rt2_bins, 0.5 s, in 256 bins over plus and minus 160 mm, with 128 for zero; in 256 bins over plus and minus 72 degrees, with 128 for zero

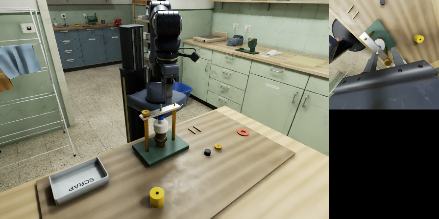R 446 -354 1074, 0 0 -100, 83 -56 0, 42. Base. Camera 849 -804 1360, -59 65 -48, 73 68 1

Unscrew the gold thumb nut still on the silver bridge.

0 97 91 123 128 128 96 157 128 128 128
